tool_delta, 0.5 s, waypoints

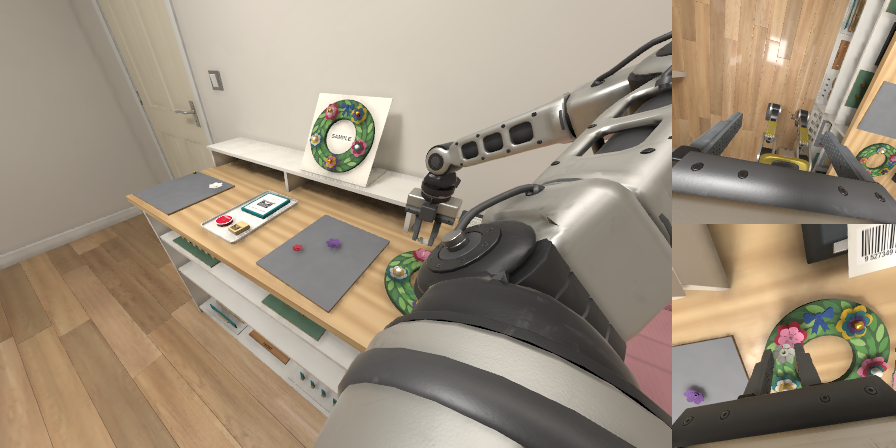R 226 370 465, 0 100 0, 83 0 -56, 29. L -349 52 20, 0 100 0, 56 0 83, 110. Base. Head -56 35. Camera 447, 0 57 82, 100 0 0

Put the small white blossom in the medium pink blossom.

R500513513499500499497 L500500500 E500500
